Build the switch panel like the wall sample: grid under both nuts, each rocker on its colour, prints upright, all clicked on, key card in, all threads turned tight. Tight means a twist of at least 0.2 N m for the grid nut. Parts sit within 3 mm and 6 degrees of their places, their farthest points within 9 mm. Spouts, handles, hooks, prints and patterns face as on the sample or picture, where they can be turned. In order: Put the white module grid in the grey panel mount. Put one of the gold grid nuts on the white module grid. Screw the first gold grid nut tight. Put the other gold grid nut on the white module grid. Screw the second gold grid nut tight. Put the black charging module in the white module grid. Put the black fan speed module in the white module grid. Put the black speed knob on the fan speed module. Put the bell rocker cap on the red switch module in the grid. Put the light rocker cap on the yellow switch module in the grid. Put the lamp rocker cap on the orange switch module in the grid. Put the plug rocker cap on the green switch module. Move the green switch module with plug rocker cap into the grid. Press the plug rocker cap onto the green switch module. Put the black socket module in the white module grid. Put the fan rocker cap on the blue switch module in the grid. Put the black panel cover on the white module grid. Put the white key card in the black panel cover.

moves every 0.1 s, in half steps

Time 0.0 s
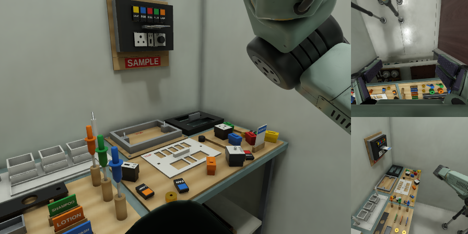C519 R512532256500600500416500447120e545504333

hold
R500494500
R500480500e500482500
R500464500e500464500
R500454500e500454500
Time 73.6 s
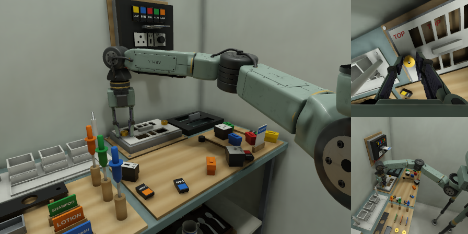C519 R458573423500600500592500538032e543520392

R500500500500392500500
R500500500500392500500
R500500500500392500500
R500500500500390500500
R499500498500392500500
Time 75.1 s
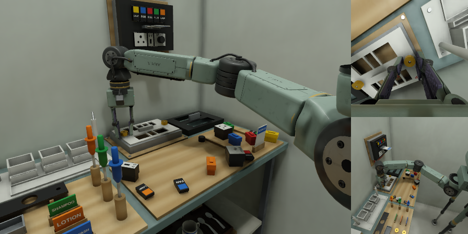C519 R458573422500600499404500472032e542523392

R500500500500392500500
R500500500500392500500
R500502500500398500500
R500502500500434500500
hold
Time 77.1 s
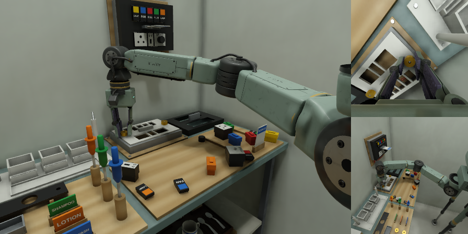C519 R458573422500600500402500518025e543524393

R501500502500610500500
R501500502500610500500
R501500502500610500500
R501500502500610500500
R501500502500610500500
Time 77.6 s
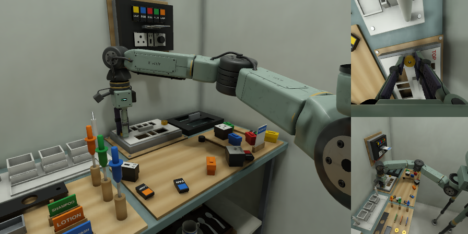C519 R458573422500600500464500593025e543522392

R501500502500608500500
R501500502500610500500e500502500
R501500502500608500500
R501500502498606501500
R501500502500610500500
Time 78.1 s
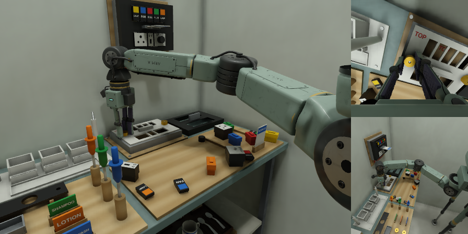C519 R458573422500600500560500580024e543522392

R501500502500612500500
R503500501500610500500
R503500501500610500500
R503500501500610500500
R503500501500610500500
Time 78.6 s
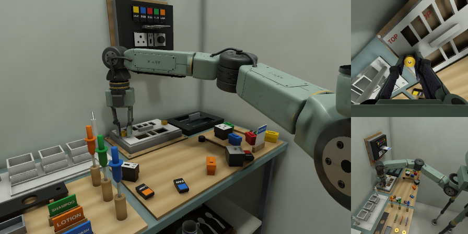C519 R458573422500600500600500491024e543520392

R503500501500608500500
R503500501500608500500
R503500501500610500500
R503500501500608500500
R502500499500608500500
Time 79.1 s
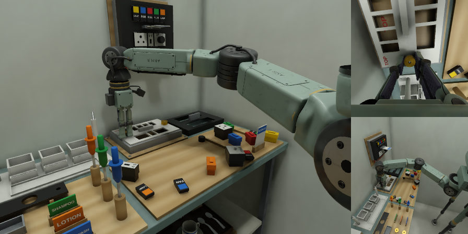C519 R458573422500600500546500411024e543517391

R502500499500600500510e504498500
R502500499500560500507
R502500499500512500500
R500498500500454500500
R498498501500412500500
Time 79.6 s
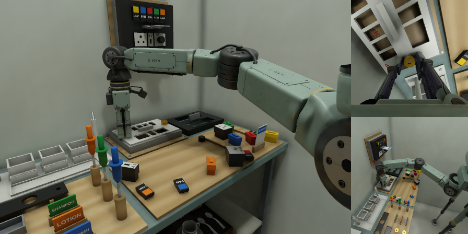C519 R458573422501600500533500406032e543517391

R498500501500394500500
R500500500500390500500
R500500500500390500500
R500500500500392500500
R500500500500390500500
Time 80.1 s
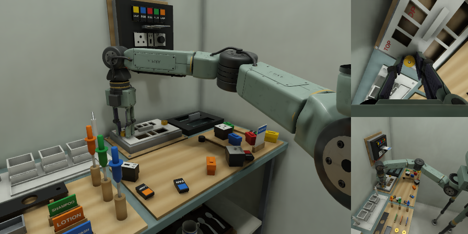C519 R458573423500600500597500478032e543519392

R500502500500392500500
R500500500500390500500
R500500500500390500500
R500500500500390500500
R500500500500392500500
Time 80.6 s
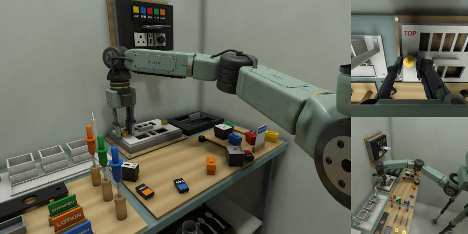C519 R458573423500600500570500572032e543521392

R500500500500390500500
R500500500500394500500
R499500498500394500500
R499500498500392500500
R500500500500390500500
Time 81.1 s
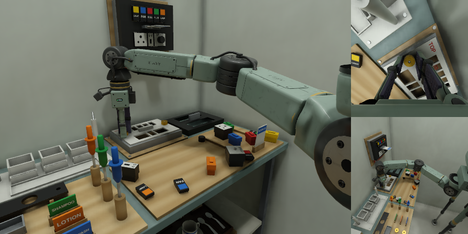C519 R458573422500600500476500597032e543522392

R500500500500390500500
R500500500500392500500
R500500500500392500500
R500500500500392500500
R500500500500392500500
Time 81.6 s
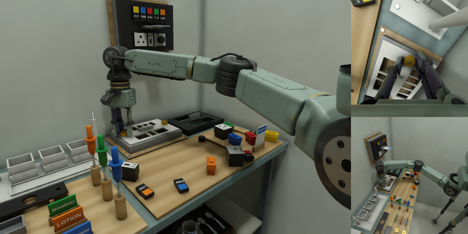C519 R458573422500600500405500531032e543523392

R500500500500390500500
R500500500500392500500
R500500500500390500500
R500500500500390500500
R500500500500392500500
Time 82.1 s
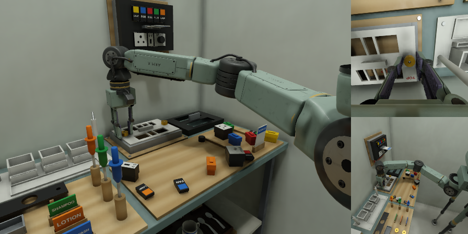C519 R458573422500600500423500436032e543524392

R500500500502400499500
R501500502502436499500
R500500500500476500500
hold
hold
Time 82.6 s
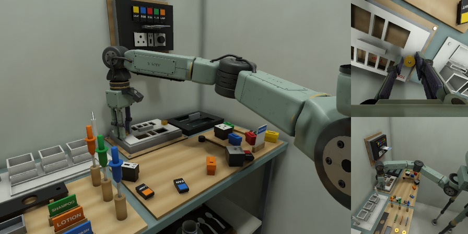C519 R458573422500600500453500412032e542524392

R501500502500504500487
R501500502500514500500
R500500500500550500500e498508501
R500500500500588500500
R500500500500608500500
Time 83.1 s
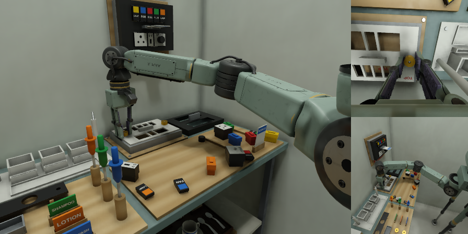C519 R458573422500600500419500442025e542525393

R501500502500608500500
R501500502500608500490
R501500502500608500500
R501500502500610500500
R501500502500608500500
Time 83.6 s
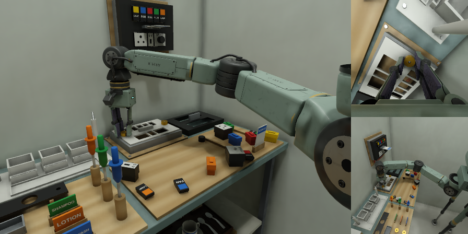C519 R458573422500600500407500538025e543524392

R501500502500608500500
R501500502500610500500
R501500502500610500500
R501500502500608500500
R501500502500608500500
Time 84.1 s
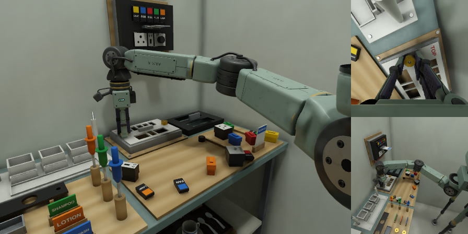C519 R458573422500600500483500599025e543523392

R501500502500610500500
R501500502500608500500
R501500502500610500500
R501500502500610500500
R503500501500610500500
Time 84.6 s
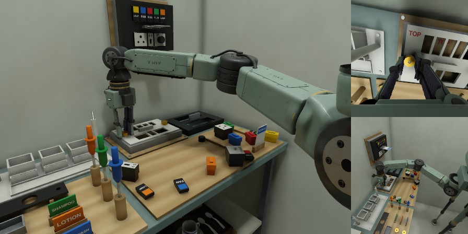C519 R458573422500600500574500567025e543521392

R503500501500610500500
R503500501498610501500e503500501
R501500502498608501500
R501500502500608500500
R500500500500610500500
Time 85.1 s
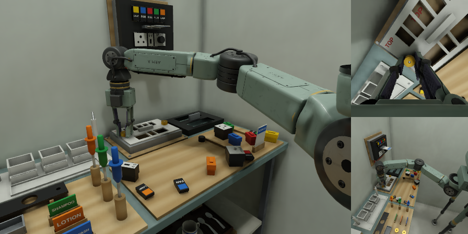C519 R458573422500600500596500472025e543520392

R502500499500612500500
R503500501500610500500
R503500501500608500500
R500500500500610500500
R500500500500600500510
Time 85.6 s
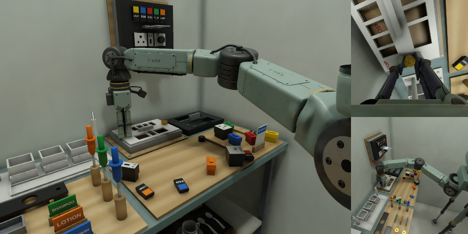C519 R458573422500600500527500404025e543517391

R500498500500560500506
R500498500500508500500
R500500500500454500500
R500502500500414500500
R500502500500394500500
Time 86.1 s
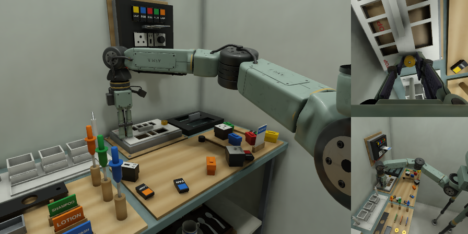C519 R458573423500600500552500414031e543517391

R500500500500394500500
R500500500500394500500
R500500500500392500500
R499500498500392500500
R500500500500394500500
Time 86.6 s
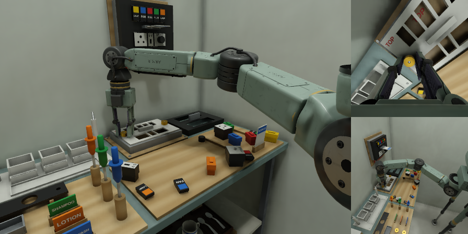C519 R458573422500600500600500497031e543519392

R500500500500394500500
R500500500500394500500
R500500500501392502500
R500500500501390502500
R500500500500392500500
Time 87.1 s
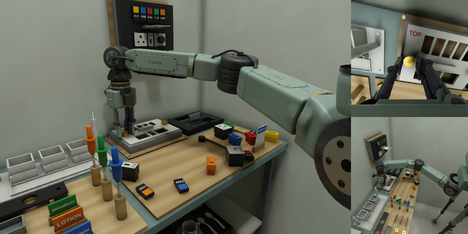C519 R458573422499600500557501582031e543521392

R500500500502392499500
R500500500500392500500
R500500500500392500500
R500500500500392500500
R500500500500394500500
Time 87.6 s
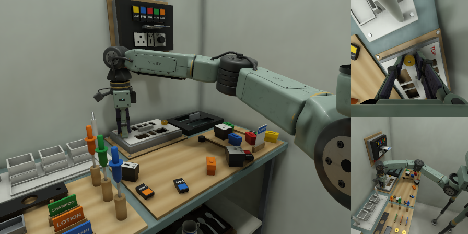C519 R458573422500600500461500592031e543522392

R500500500500392500500
R500500500500394500500
R500500500500392500500
R500500500500402500500
R500500500500436500500
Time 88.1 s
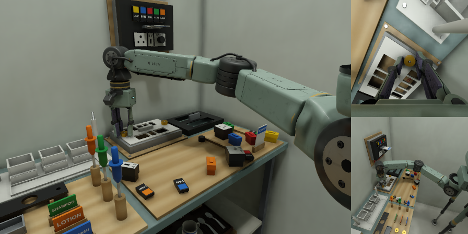C519 R458573422500600499403500523031e543523392

hold
hold
hold
R500500500500504500483
R500500500500514500500e498506501
R500500500500550500500
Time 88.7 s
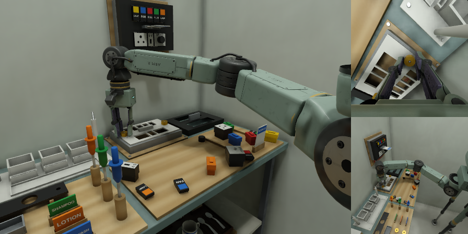C519 R458573422500600499403500523026e542524392

R500500500500588500500
R500500500500606500500
R500500500500608500500
R500500500500610500500
R500500500500608500500
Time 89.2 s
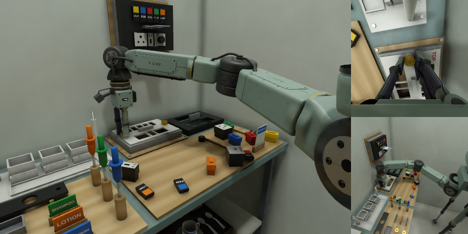C519 R458573422500600500459500591025e543523392

R500500500500610500500
R500500500500608500500
R501500502500610500500
R501500502500606500500
R501500502500610500500e498502501
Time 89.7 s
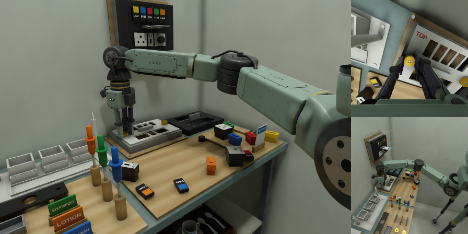C519 R458573422500600500555500583025e543521392

R501500502500610500500
R501500502500608500500
R501500502500606500500
R501500502500590500500
R501500502500572500500
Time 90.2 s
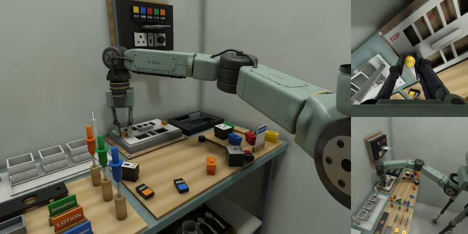C519 R458573422500600501600500503025e543520392

R501500502500562500500
R501500502498560501500
R501500502498562501500
R501500502500562500500
R503500501500560500500
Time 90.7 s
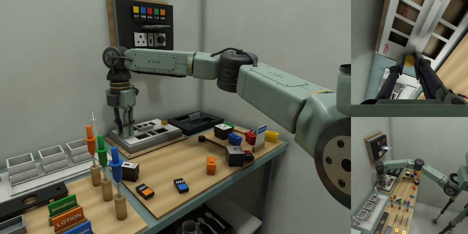C519 R458573422500600500586500449025e543519392

R503500501500560500500
R500500500500484500500
hold
hold
hold
